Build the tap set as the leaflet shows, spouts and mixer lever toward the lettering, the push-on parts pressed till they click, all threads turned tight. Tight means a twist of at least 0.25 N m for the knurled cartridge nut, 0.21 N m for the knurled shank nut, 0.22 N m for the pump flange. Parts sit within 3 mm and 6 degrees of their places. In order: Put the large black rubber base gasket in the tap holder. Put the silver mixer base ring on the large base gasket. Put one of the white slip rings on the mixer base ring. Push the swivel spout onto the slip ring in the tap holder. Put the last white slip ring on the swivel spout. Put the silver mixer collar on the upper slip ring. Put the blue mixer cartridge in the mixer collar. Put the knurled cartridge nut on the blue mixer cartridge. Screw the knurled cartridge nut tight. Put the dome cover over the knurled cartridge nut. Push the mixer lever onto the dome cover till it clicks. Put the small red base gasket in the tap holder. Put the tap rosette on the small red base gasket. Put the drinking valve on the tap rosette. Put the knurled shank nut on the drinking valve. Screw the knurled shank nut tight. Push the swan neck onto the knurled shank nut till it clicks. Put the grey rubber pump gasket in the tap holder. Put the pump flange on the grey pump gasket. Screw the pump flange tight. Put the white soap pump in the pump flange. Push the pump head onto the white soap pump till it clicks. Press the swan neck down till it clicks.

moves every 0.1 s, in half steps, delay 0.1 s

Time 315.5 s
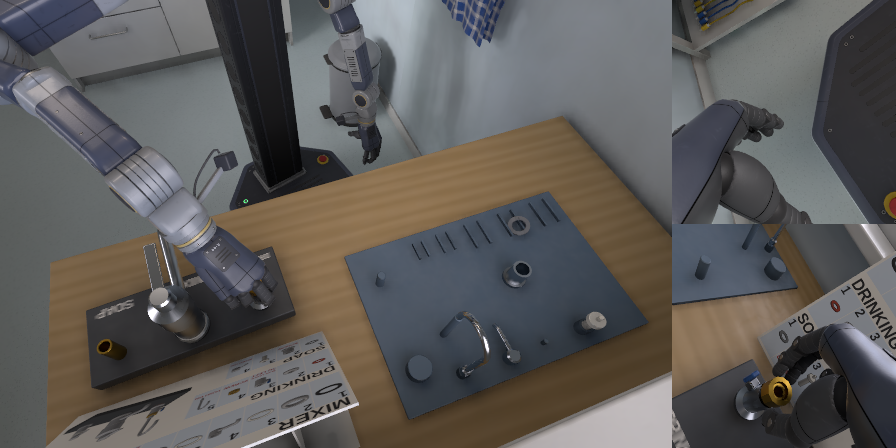C560 R465649305500600500587500451033t515522625i524570625m506571626r490540566l478539560e381587362 L521768482473587540451451572096t515512623i521394624m504394625r487393622l472396602e502641505

R500498502500428500500
R500498502500420500500
R500498502500408500500
R500498502500402500500
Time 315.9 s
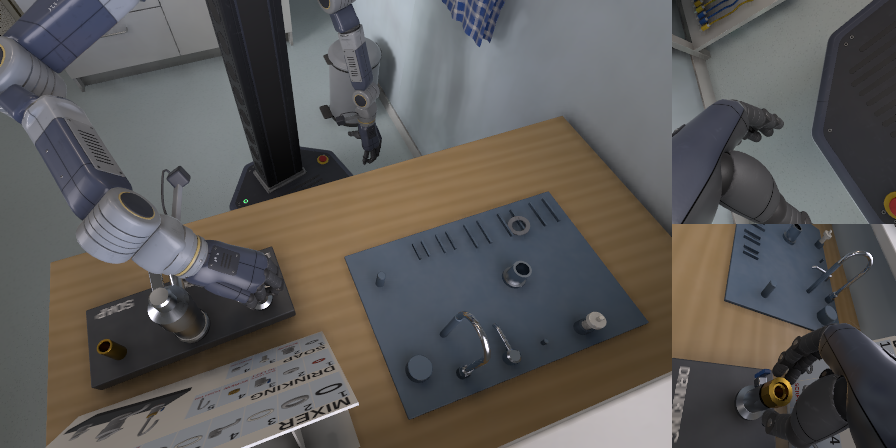C560 R465649304500600500599500511033t515522625i524570625m506571626r490540566l478539560e391593357 L521768482473587540451451572096t515512623i521394624m504394625r487393622l472396602e502641505

R500500502500398500500
R500498502498398500500e616468449
R502498502498398502500
R500496502498422502500
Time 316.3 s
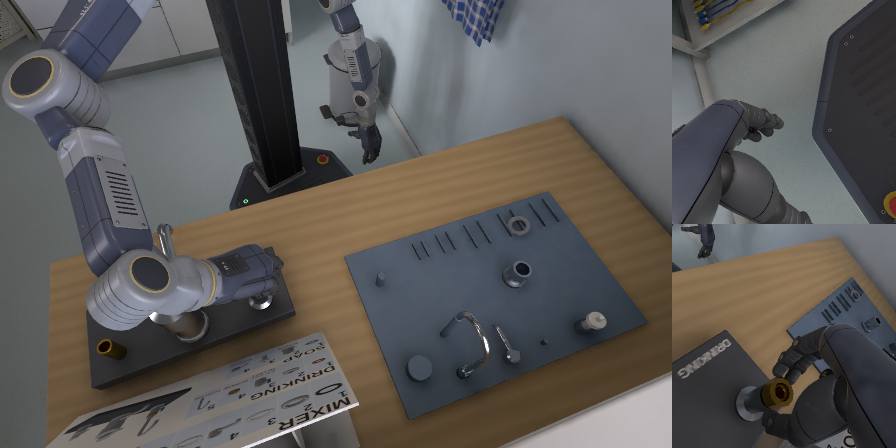C560 R466649304501600500563499577033t515522625i524570625m506571626r490540566l478539560e416588347 L521768482473587540451451572096t515512623i521394624m504394625r487393622l472396602e502641505

R500496504500462502500
hold
R496498502
hold
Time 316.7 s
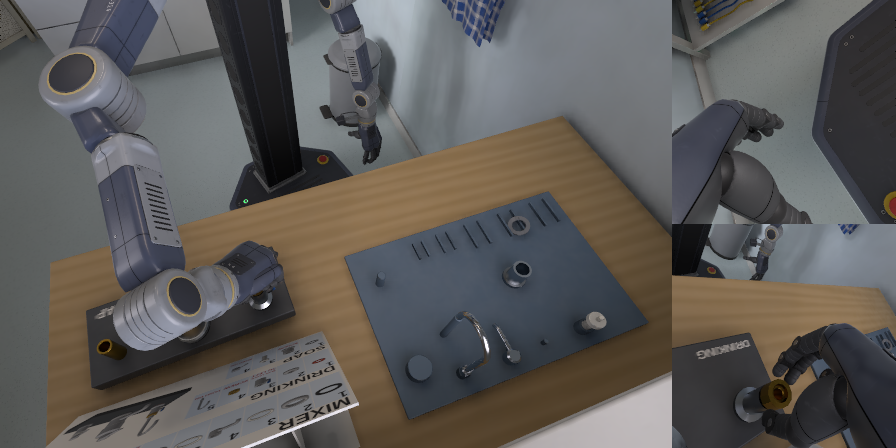C560 R466649305501600501550499587033t515522625i524570625m506571626r490540566l478539560e423587346 L521768482473587540451451572096t515512623i521394624m504394625r487393622l472396602e502641505

Rt500502500i500499500m500499500
R500500502500504500500t501511498i500495499m500495498r500500499l501500499
R500500502500510500500t500504500i500497500m500496500r499500500l501500500
R500498502498520500500t501508498i500496499m500496499r500500499
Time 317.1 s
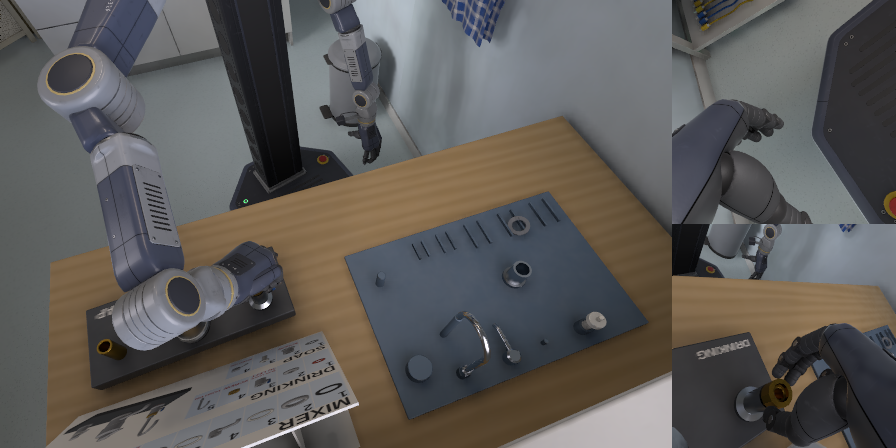C560 R466649304500600500553499585025t515527624i524567625m506567625r490540566l479539559e421587346 L521768482473587540451451572096t515512623i521394624m504394625r487393622l472396602e502641505

R498498504498542500500t502518495i499492498m499492498r500500497l500500498
R498500504500574500500t503525491i498489496m499489495e402516523
R498498504500594500500t503522493i498490497m500491496r500500497l501500497
R500498504500602498500i499490498m500490497r500500497l501501497
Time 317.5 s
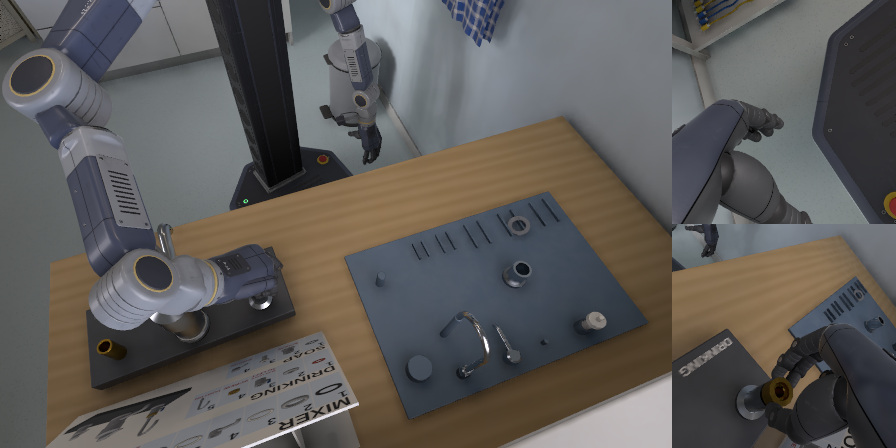C560 R465649304499600500587501549021t515530623i523566624m506565624r490540563l479539557e402591351 L521768482473587540451451572096t515512623i521394624m504394625r487393622l472396602e502641505

R500498502500602498500t502519494m500491497e404520551
R500498502498600498500t502517495i499491498m500492497r500500497l500500498
R500498504498592498500t502512497i499494498m500494498r500501497l500500498e435490538
R502498502500580498500t502509498i499495499m500496499l500500498
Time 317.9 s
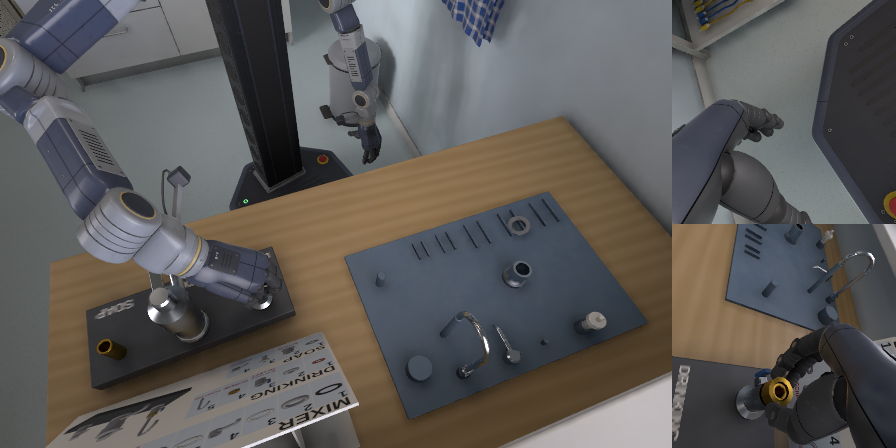C560 R465649305500600499597500476021t515529624i524566625m506565625r490540559l479540554e384592361 L521768482473587540451451572096t515512623i521394624m504394625r487393622l472396602e502641505

R502500502500572498500t502508498i499496499r500501498l500501498e473478515
R500498502500570500500t501507498i499497499m500497499r500501498
R500500502500568500500t501507498m500498499l500501499e494486501
R500500502500566500500t501506499r499501499l500501499
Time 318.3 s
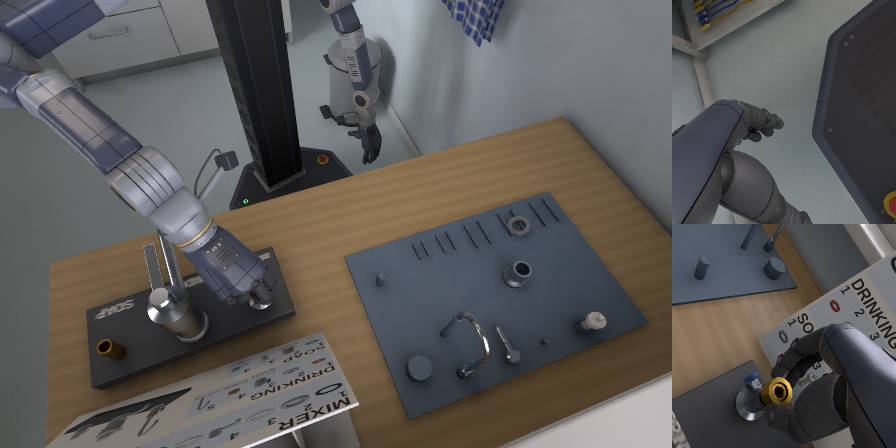C560 R466649305500600500571500430023t515528624i524566625m506565625r490541557l478541552e380588363 L521768482473587540451451572096t515512623i521394624m504394625r487393622l472396602e502641505

R500500504500570500500t501509498m500497499r499501499
R500500502500580500500t501511497i499495499m500495498r500502499
R500498500498588500500t502511497i499494499e550526473
R500498500498596500500m500494498
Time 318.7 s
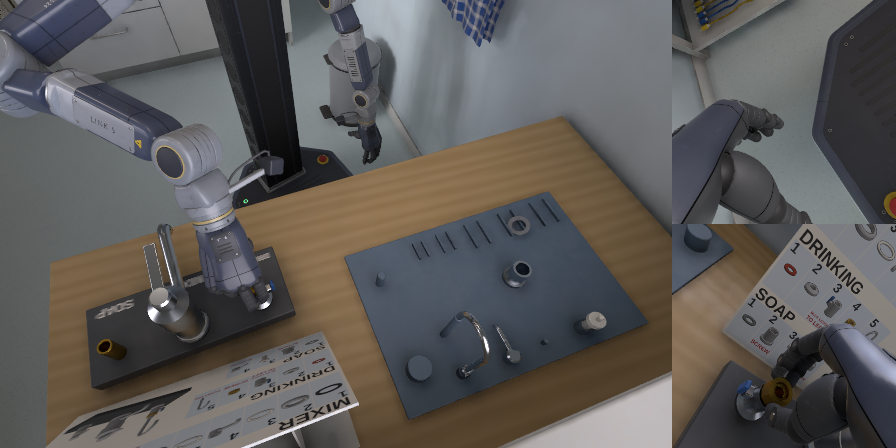C560 R466649305500600499511499401022t515529624i524566625m506565625r490543556l478542551e387592360 L521768482473587540451451572096t515512623i521394624m504394625r487393622l472396602e502641505

R500498500500602500500e581526462
R500498500500602502500m500495499
R500498500500602502500e601516466
R498498500500604502500t502511498i499496499m500497499
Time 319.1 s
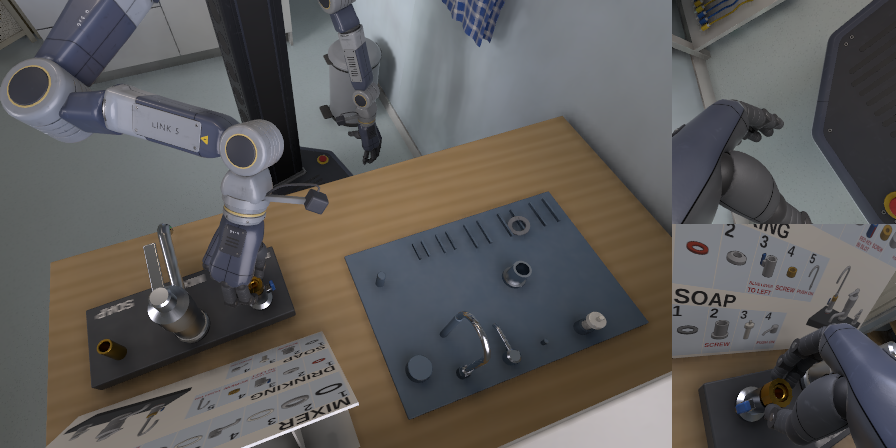C560 R466649305500600499438500421022t514528624i524565625m506565625r490543556l478542551e406597352 L521768482473587540451451572096t515512623i521394624m504394625r487393622l472396602e502641505

R498500502500594502500t502510498i499497499
R498500502500556502500t503509498i499498499e553504491
Rt503508498m500498499
Rt503507498
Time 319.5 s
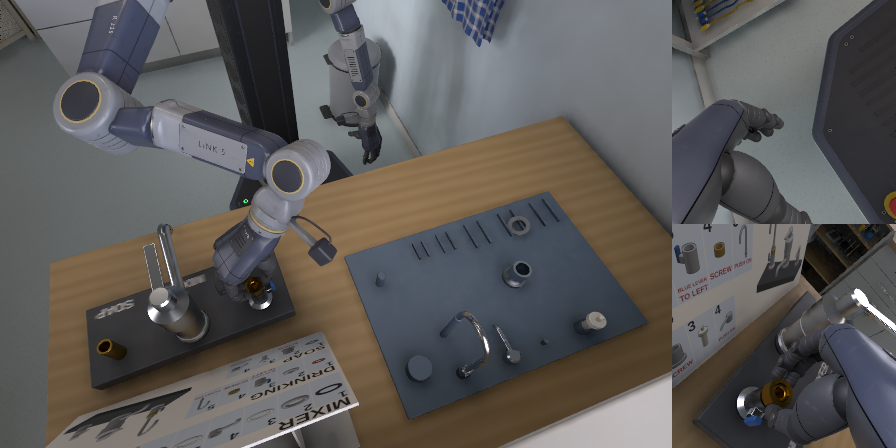C560 R466649305499600499415499447023t515528624i523566625m506565625r490543556l478542551e417599350 L521768482473587540451451572096t515512623i521394624m504394625r487393622l472396602e501641506

Rr499500501
Rt501506499i500498500
R498498502500498500500t500502500i500499500m500499500r500500499
R498498502500494500500t500499500i500501500m500501500r501500499
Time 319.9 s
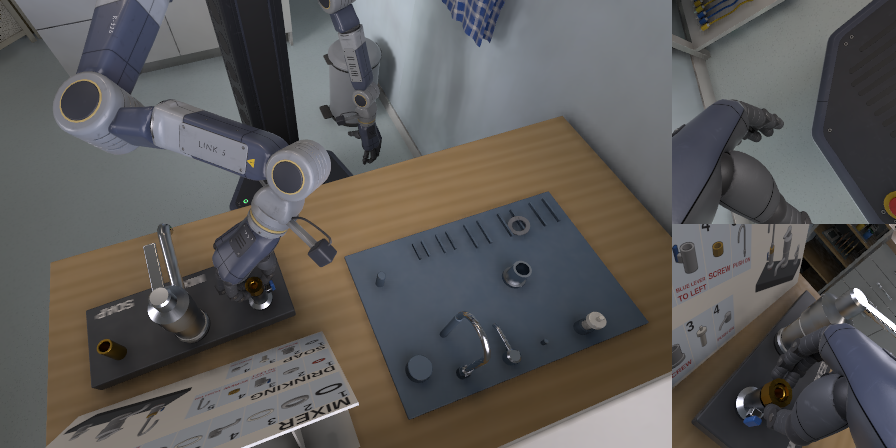C560 R466649305499600499416499446024t515527624i524566625m506565625r490543556l478542551e417599350 L521768482472587540451451572096t515512623i521394624m504394625r487393622l472396602e501641506

R498500502500486500500t500498500i500502500m500503500
R500500502500470500500t500497500i500504500m500504500
R500498500500438500500i500503500e445490509
R498498500502412500500t500498500i500501500m500502500r500499502l500499501
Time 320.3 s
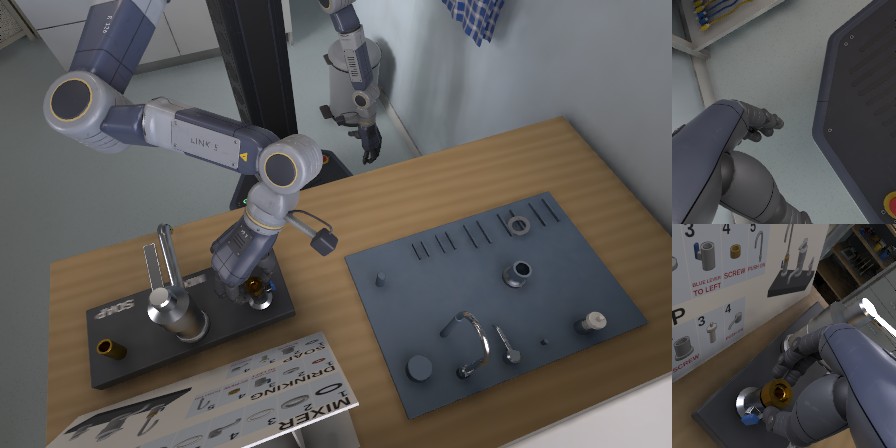C560 R466649304499600499433499426030t515524624i524569625m506569625r491543556l478542551e410598351 L521768482472587540451451572096t515512623i521394624m504394625r487393622l472396602e502641505

R498498504502400500500i500501500m500502500r499498504l500499503e406480525
R500498504500398500500m500501500r499499503
R500498504500398500500r500499504l500499502e411476537
R500498504500400498500r500500504l501498503
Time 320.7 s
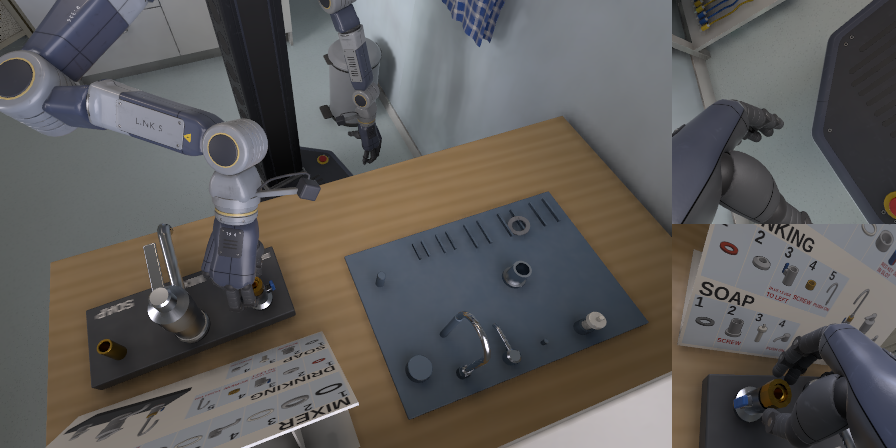C560 R466649305498600500504500400032t515523624i524570625m506570625r490542560l478540554e391594358 L521768482473587540451451572096t515512623i521394624m504394625r487393622l472396602e502641505

R500498502500410498500l501498503e440462528
R500498502502418498500r500500503l501499503e459452516
R500498502502424498500
R500498500500430498500r500500502l500500502
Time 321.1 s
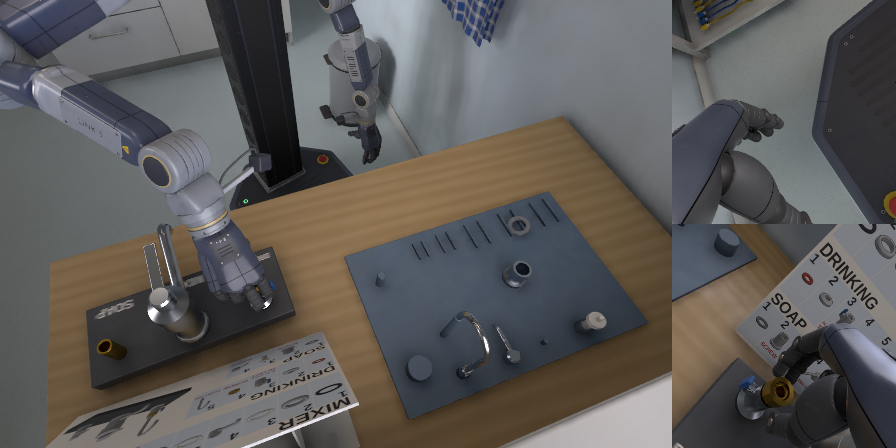C560 R466650305499600500564501423032t515523624i524570625m506570625r490541564l479538558e381585362 L521768482473587540451451572096t515512623i521394624m504394625r487393622l472396602e502641505

R498496498500434498500r500499502
R500496500500434498500
R502496502500430498500l500501501
R502498502500428500500
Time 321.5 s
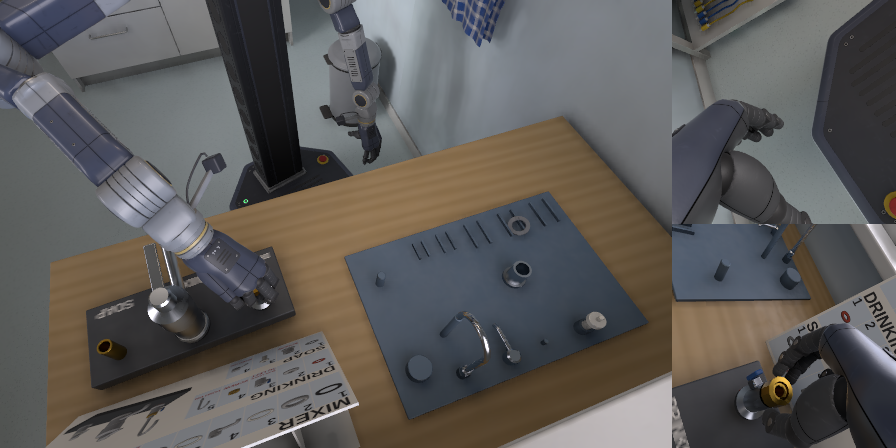C560 R465649305500600500593500464032t515523624i524570625m506570625r490540566l478539559e382589362 L521768482473587540451451572096t515512623i521394624m504394625r487393622l472396602e502641505

R500500502500420500500
R500500502500408500500
R500498502500400500500
R500498504500398500500e602478448
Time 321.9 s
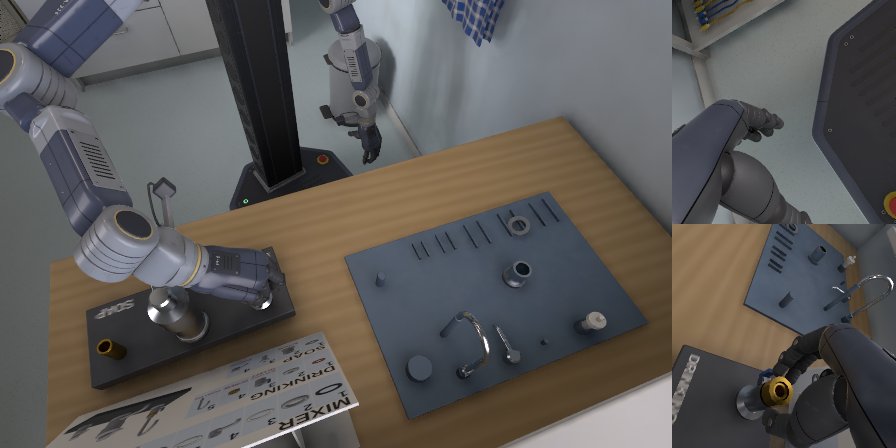C560 R465650304500600500595500531032t515523624i524570625m506570625r490540566l478539560e397593354 L521768482473587540451451572096t515512623i521394624m504394625r487393622l472396602e502641505

R500498502498398500500
R500496502498398502500
R502496502500424502500
R500496502500466502500
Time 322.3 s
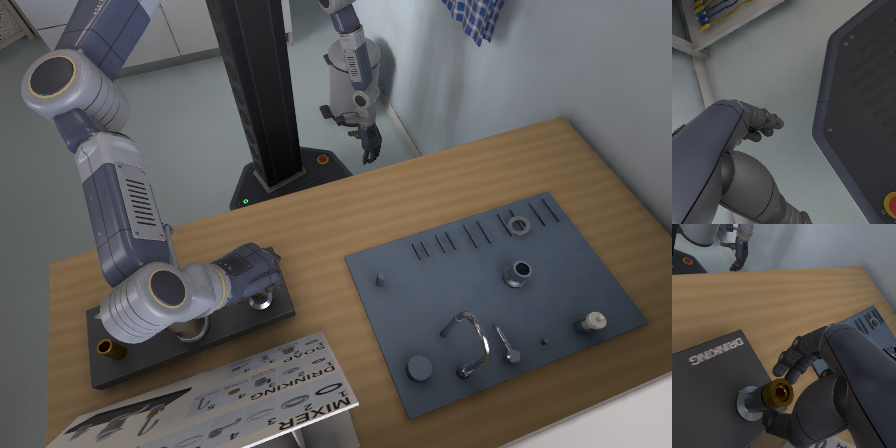C560 R466649305501600501551499586032t515523624i524570625m506570625r490540566l478539560e421588346 L521768482472587540451451572096t515512623i521394624m504394625r487393622l472396602e502641505

hold
hold
hold
hold
